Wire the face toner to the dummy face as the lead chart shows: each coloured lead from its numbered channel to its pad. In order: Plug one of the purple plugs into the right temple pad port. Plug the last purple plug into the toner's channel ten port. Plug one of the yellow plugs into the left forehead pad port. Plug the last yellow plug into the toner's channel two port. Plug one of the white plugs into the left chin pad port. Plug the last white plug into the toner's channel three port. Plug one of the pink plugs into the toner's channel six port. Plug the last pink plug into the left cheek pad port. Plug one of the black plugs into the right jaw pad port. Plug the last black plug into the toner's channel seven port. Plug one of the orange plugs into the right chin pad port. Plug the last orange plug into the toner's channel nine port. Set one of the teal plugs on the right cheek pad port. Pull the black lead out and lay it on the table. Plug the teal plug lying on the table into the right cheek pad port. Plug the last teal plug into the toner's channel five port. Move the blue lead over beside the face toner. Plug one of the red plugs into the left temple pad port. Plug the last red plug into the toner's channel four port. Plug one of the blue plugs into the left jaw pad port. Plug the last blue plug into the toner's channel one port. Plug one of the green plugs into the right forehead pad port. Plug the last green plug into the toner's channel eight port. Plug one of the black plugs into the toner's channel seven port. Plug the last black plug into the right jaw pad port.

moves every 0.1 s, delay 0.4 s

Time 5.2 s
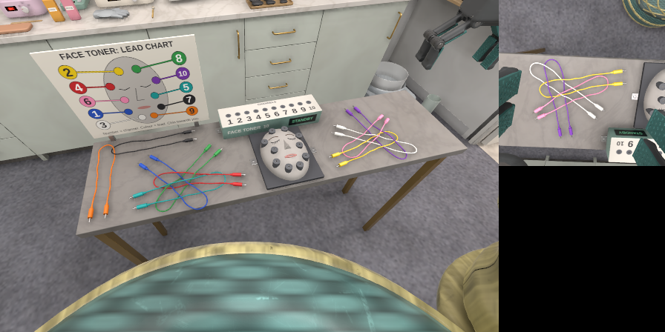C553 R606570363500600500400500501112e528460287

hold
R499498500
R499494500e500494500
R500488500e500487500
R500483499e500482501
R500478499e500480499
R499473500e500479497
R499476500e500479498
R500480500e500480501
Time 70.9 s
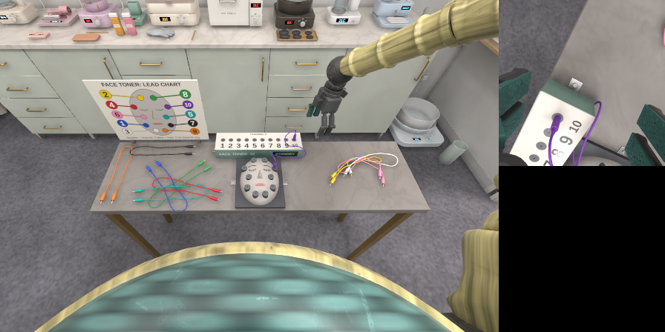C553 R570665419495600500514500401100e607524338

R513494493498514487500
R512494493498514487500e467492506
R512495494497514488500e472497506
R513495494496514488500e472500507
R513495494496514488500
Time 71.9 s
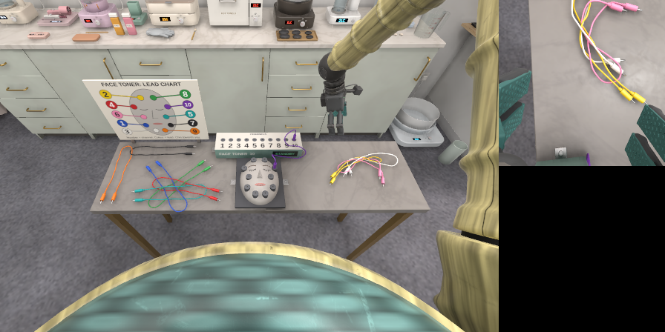C553 R585658412535593487463500407100e577512343

R518500495493512491500
R520503495494510493500
R517508495497507495500
R511511496
R505507498499501499500
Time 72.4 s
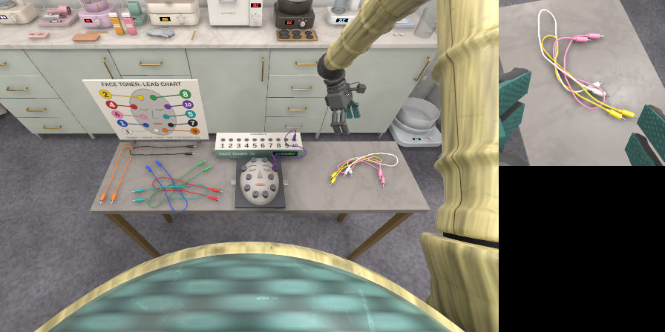C553 R593656409545583465439500421100e569519348

hold
hold
R500500500
R500500498500500500460
R496499490501503501460
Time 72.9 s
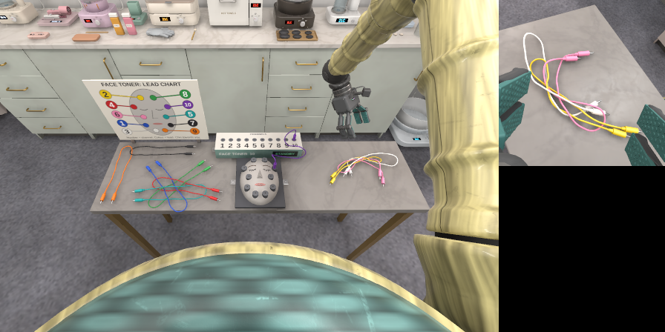C553 R600660406546577455430500428100e570527352

R492499482501508501460
R491502480502513501461e510494496
R492506482502517502500
R493508485502519502500
R494509486502519502500
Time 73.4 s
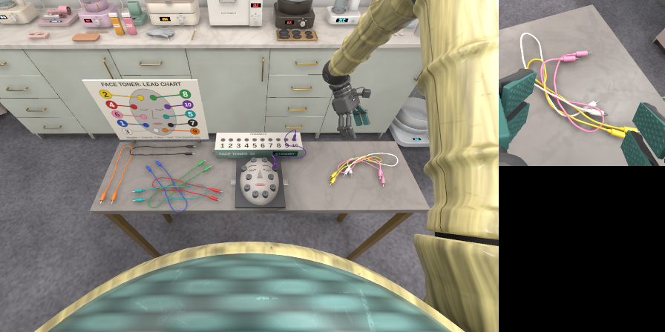C553 R599660403544577454428500430071e570525350

R493509486503519502500
R493509486503519502500
R493509486503519501500
R494510487503519501500
R494510487503519501500
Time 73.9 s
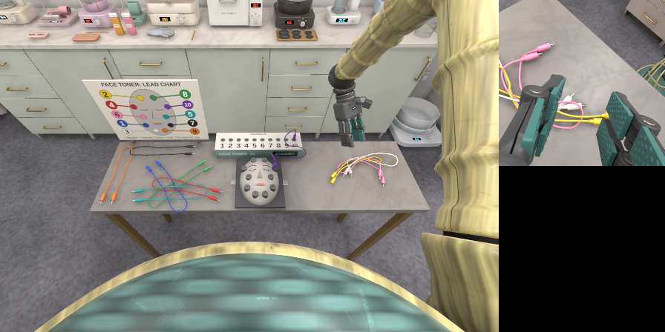C553 R595663395528580447411500454044e576525349

R494510487504519501500
R493510488504518501500
R492510488503518500500
R492510488503519500500
R493511488503519500500
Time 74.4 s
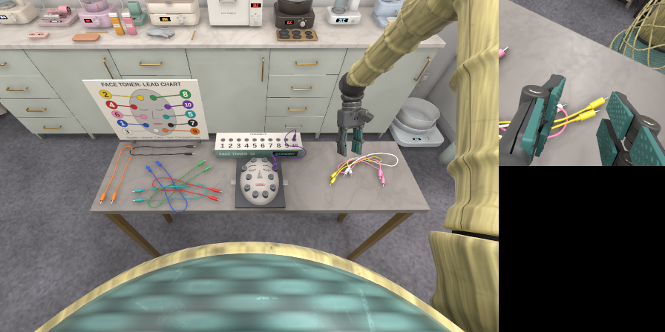C553 R592669388507584446401500488044e584525348

R494511489503519499500
R493511489504519499500e514497494
R492511489504519499500e515498494
R492512489503518499500
R492515488502516499500
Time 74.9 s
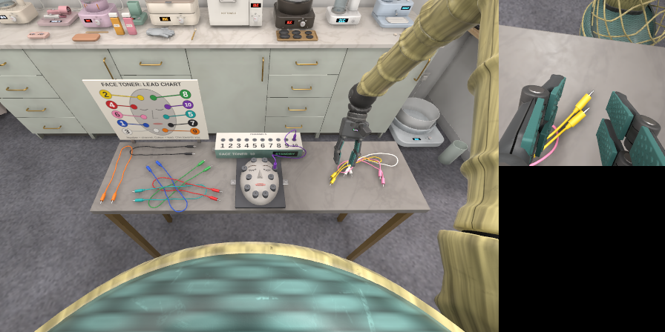C553 R588675381488587452403500523044e591523345

R492519487502513499500
R495521491502508499500
R499520496
R500512499
R500503500500500500500
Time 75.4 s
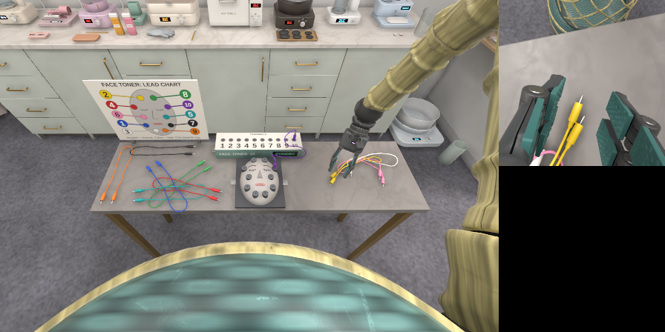C553 R583684375475590464418500557044e597524343

hold
R499499500
R498501501500500500476
R497506502500501500500
R497510502500503500500
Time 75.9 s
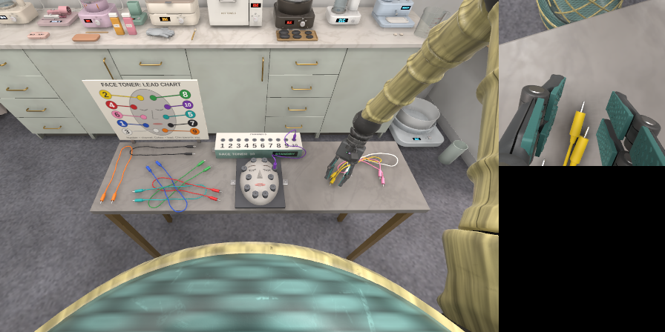C553 R583691373474591467421500561044e597528344

R498513501
R499513500
R499511499
R499508500
R500505500
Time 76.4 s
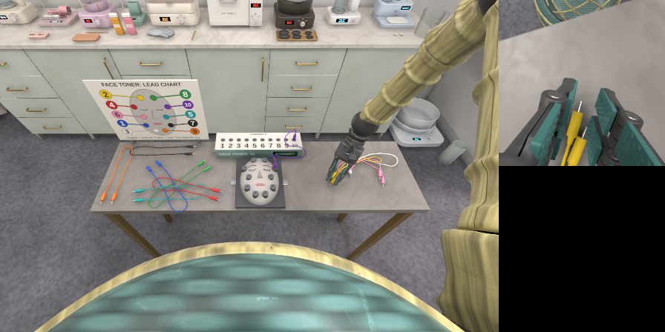C553 R582694374473591467422500563020e597532346

R500505500500500500480
R500505500
hold
R502505499
hold
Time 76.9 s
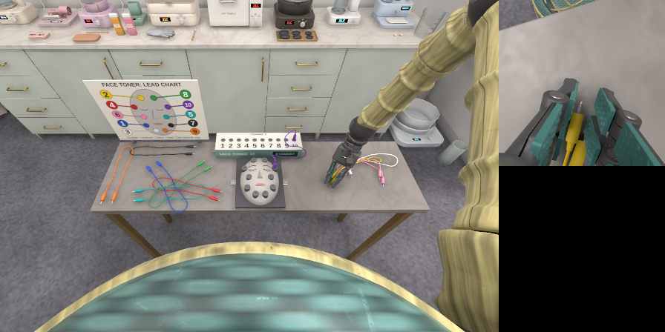C553 R582698374473591467422500563020e598535347

hold
hold
R501492499
R501479500500502499500
R499469506500507500500
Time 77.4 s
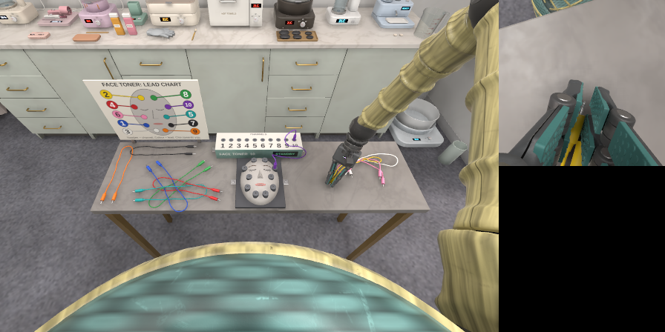C553 R582698374473591468422499563011e599535347

R497468511499512500500
R496475516499516500500
R497483518500518500500
R498489518500518500500
R497491519500518500500
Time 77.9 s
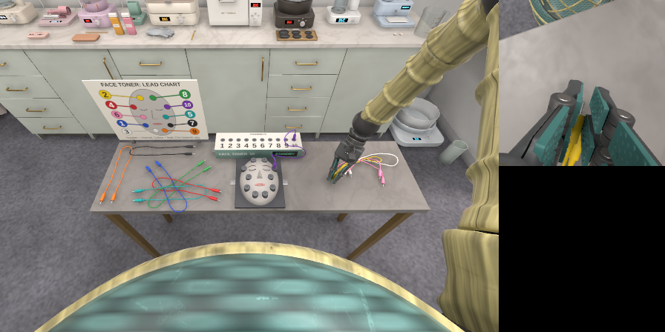C553 R581690375472591469425499567011e598528344

R497493520500518500500
R497495521501518500500
R498498522501518500500
R498500521500518500500
R498501521500518500500
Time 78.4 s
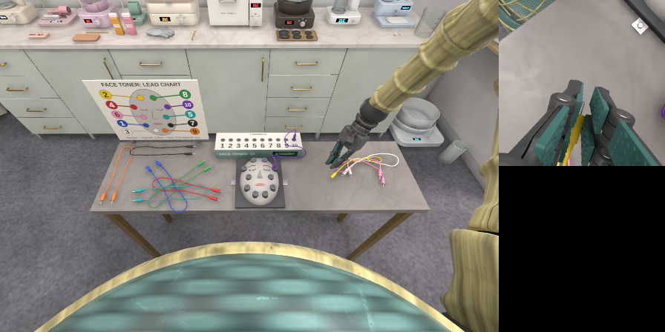C553 R580681384463591479451500587011e599522341

R497503521501518500500
R498505521501517500500
R498506520500517500500
R499508520500518500500
R499511519501518500500
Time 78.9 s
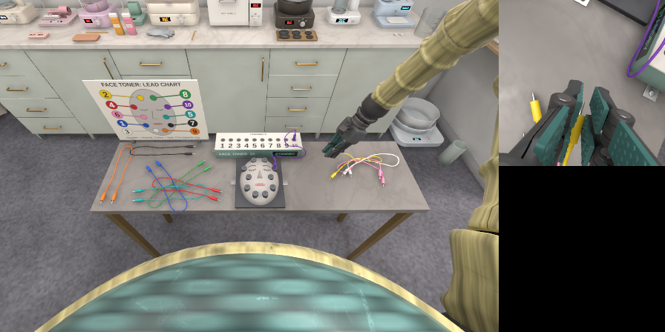C553 R579680396459591492483501598011e599523341

R499513517501518500500
R499515516501518500500
R499520515500515500500
R499523513500512500500
R499523507501507500500
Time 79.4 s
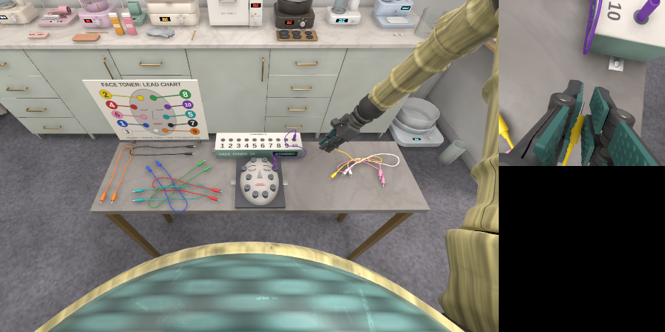C553 R579684408458591506516500599011e599528344

R500519503
R500511499
hold
hold
R499501499499500500510
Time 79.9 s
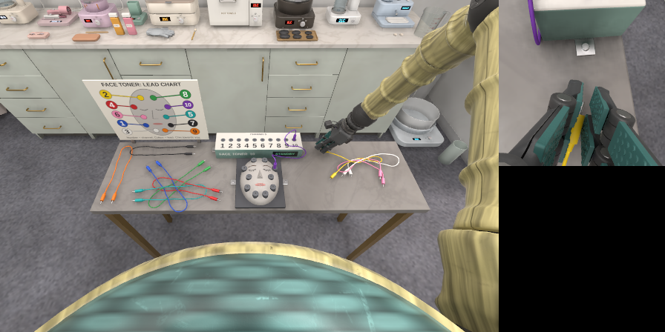C553 R579696415461590517540500592011e600540347

R499501499499500500509
hold
R500500500
R500498500
R500487500
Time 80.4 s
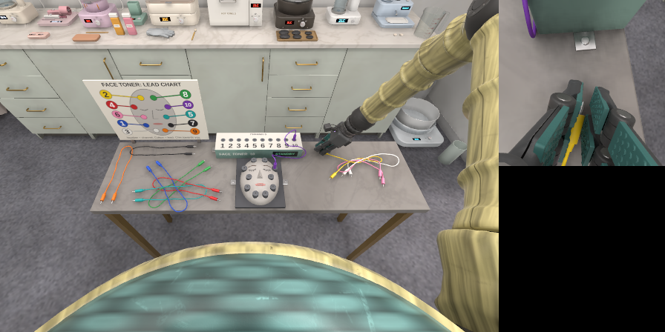C553 R579698415461590517540500592016e601540348

R500476500501500501500
R500474499503500506500
R502480498505500512500
R507486497506499516500
R509490497507499518500
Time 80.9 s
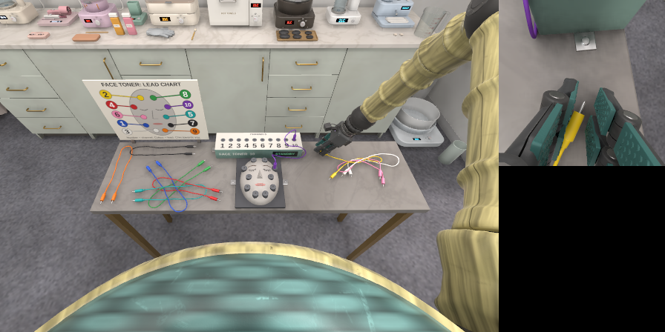C553 R579696415461590517540500592020e600538347

R509492496507500518500
R510493494508500518500
R511495493508500518500
R514497493507500518500
R514500494507500518500
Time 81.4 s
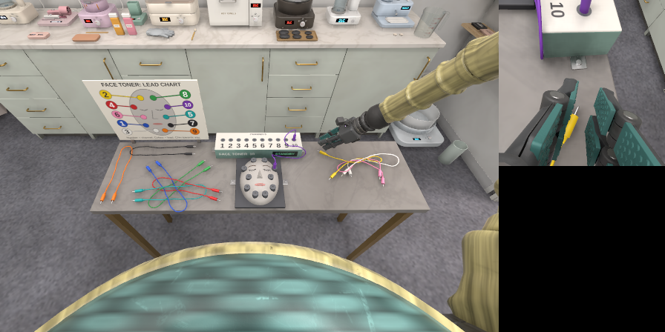C553 R581686414440576526540500592020e628543332

R512502494508500518500
R509505495507500516500
R506508496506500514524
R500513499504500509500
R495515501
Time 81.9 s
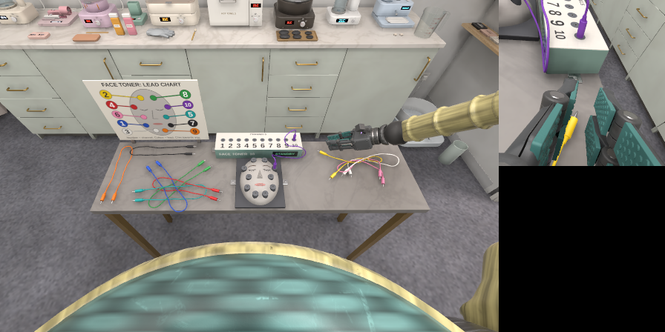C553 R587684410420549534539500592020e648562318

R495510501
R497503500
R498499500
hold
hold
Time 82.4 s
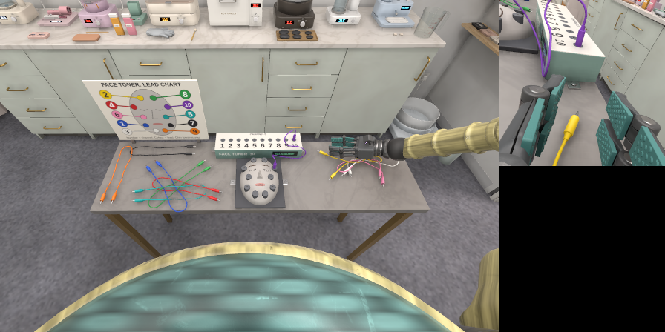C553 R588690409413533537539500592044e650575317

hold
hold
R499499499
hold
hold
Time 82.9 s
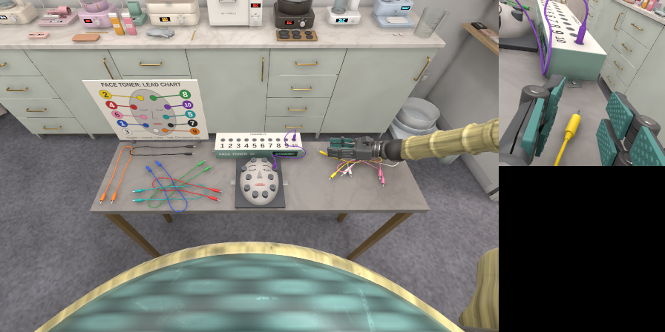C553 R588690410413533537539500592044e650575318

R494507502500507501482
R489514503500514501500
R490515501500513500500
R494510500500509499500
R497506500500505500500
R500503499500502500500
hold
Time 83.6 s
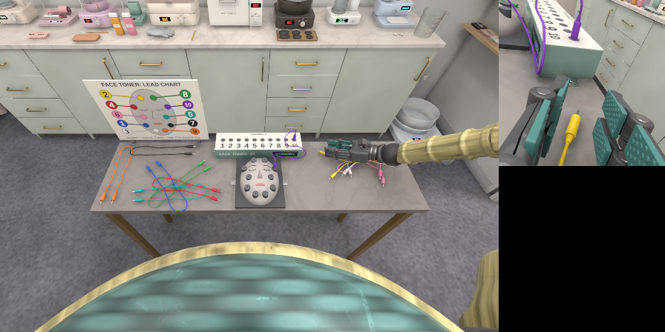C553 R586693411417532545548500588028e652578315

hold
R499499500500500500485
hold
R498499500
hold
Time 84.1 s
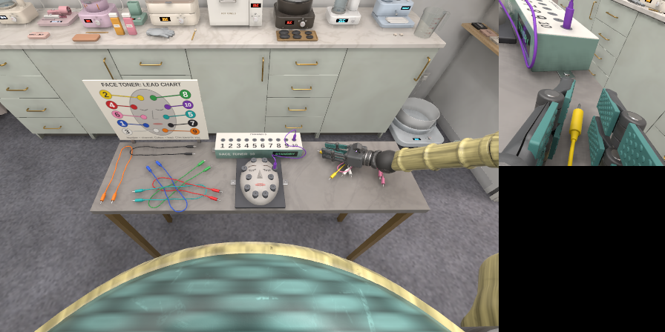C553 R584697411421532552555500583026e654582313

R499500500500500500497
hold
hold
R500503500
R500507500
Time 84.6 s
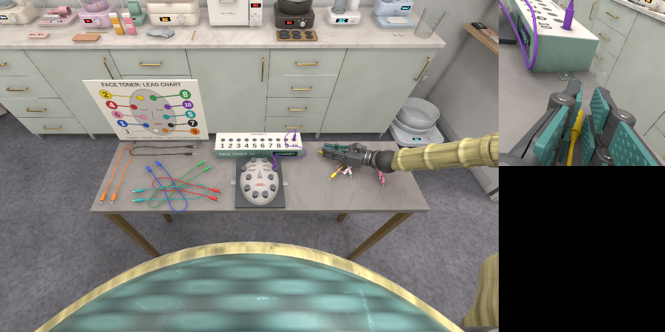C553 R584696411421532552555500583012e654582313

hold
R499505500
R499504500500500499494
R499504500500500499494
R499504500499500500494
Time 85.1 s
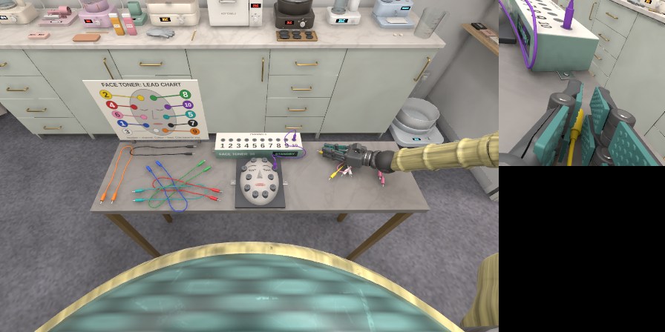C553 R584698411421532552555500583012e654583314

hold
hold
hold
hold
hold
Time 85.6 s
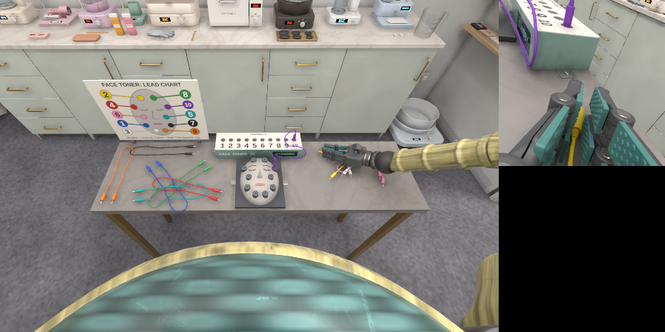C553 R584698411421532552555500583011e654583314

R502491498
R505476496
R507460496499499498500
R507452494499497497500e512462483
R507452495497496495500e510460483
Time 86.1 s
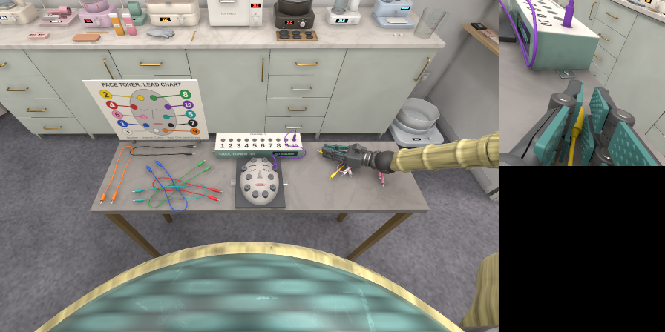C553 R584697411421532552555500583011e654582313

R507457496496495494500
R506460498496494493500
R504461499495493491500
R502461498494492490500
R502459498494492488500
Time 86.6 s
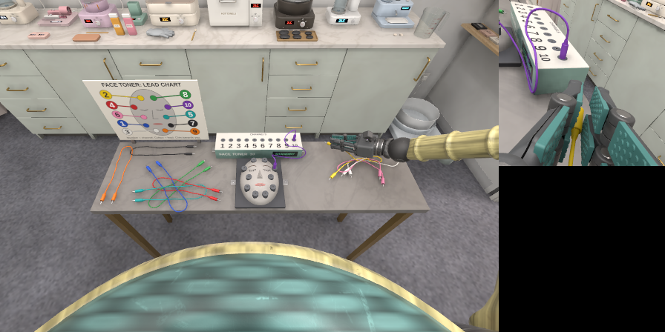C553 R588678409422537550553500585011e660567305

R503456498494491486500
R504454497494490485500
R504452497494489485500
R504452497494489484500
R503452497495490484500
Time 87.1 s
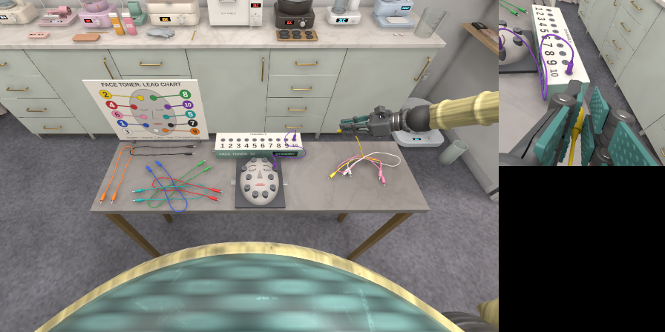C553 R591656407424554537543499590011e652538306

R502452497495490483500
R502453496496489483500
R502453496497489483500
R502453496497490484500
R502453496498490483500
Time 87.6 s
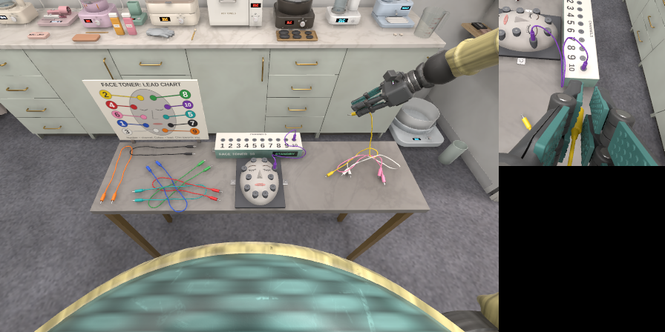C553 R594631405437575518526499597011e628504309

R502454495498490483500
R502454495499490483500
R503454495500489483500
R503454494500489483500
R504454494501490483500e459478482
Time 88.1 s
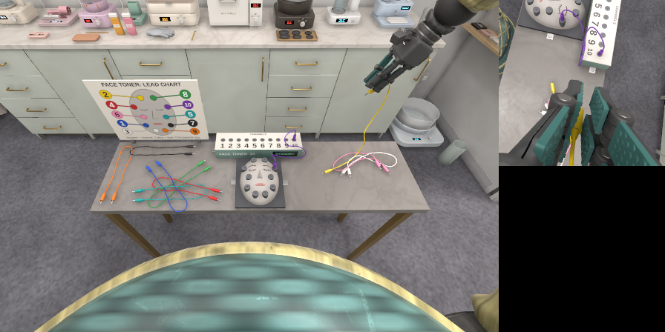C553 R595606403461592504507499600011e600481306

R504453494502490484500
R504452494502490484500
R505450494502491485500
R505448494502493487500
R505450495502495491500
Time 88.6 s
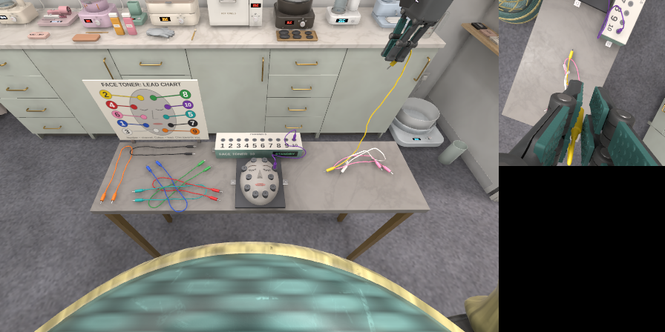C553 R598579400493600500486499599011e573464295

R506456496501497494500
R505465498500498497500
R502474500e501497491
R500484500
hold
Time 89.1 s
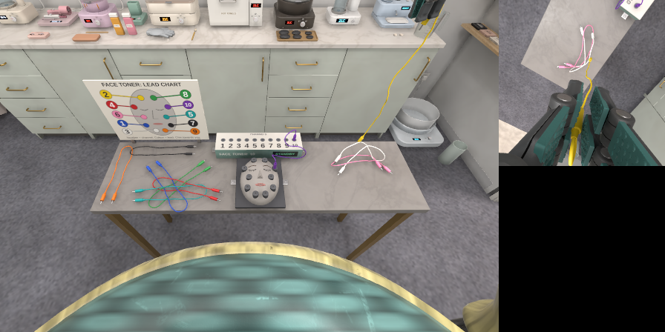C553 R601552397515599505473499596011e559457284

hold
R500500500
hold
hold
hold
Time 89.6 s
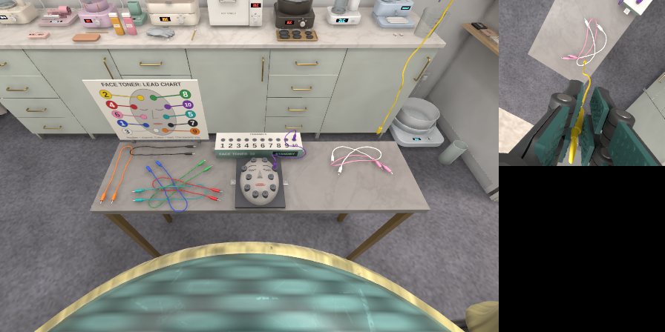C553 R602542396516599505472500596011e559456282

hold
R499500500
hold
hold
hold
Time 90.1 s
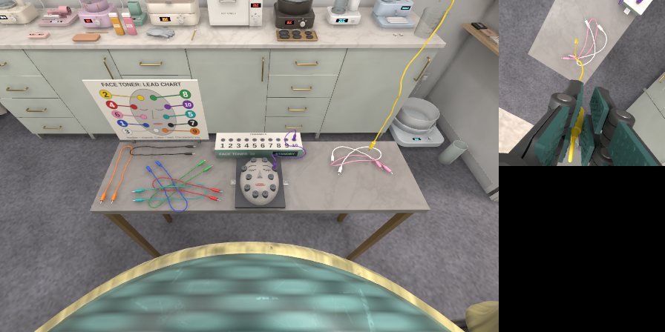C553 R602542396516599505472500596011e559456282

hold
hold
hold
hold
hold
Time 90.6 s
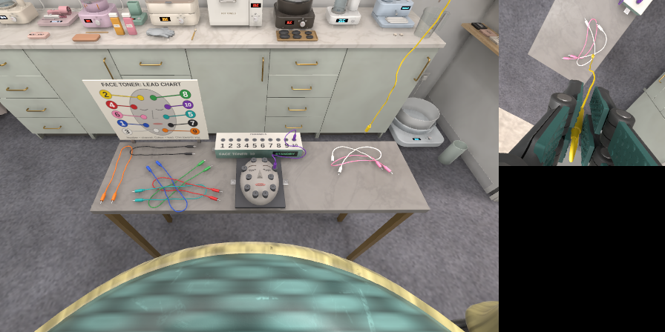C553 R602542396516599505472500596011e559456282

hold
hold
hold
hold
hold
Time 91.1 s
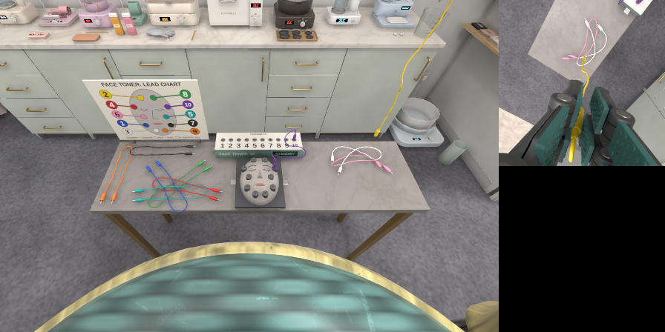C553 R602542396516599505472500596011e559456282

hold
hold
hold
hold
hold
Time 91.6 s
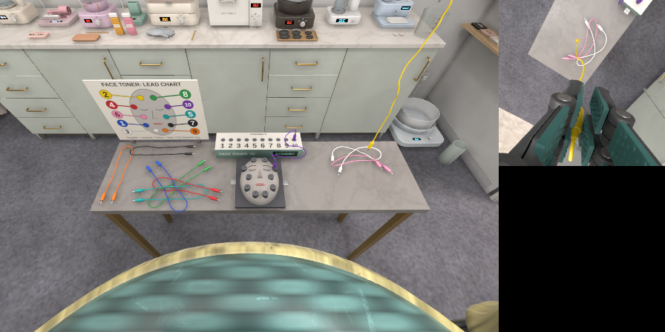C553 R602542396516599505472500596011e559456282

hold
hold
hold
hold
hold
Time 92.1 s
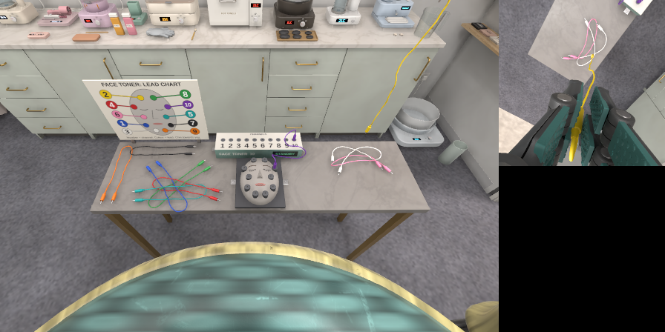C553 R602542396516599505472500596011e559456282

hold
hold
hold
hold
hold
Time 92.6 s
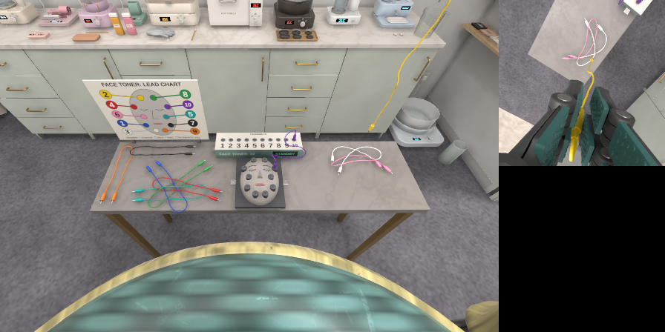C553 R602542396516599505472500596011e559456282

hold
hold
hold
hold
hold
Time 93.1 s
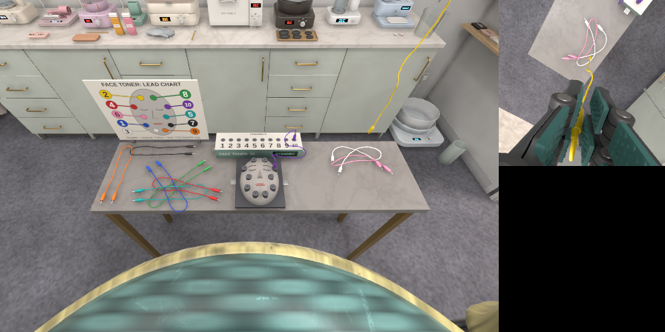C553 R602542396516599505472500596011e559456282

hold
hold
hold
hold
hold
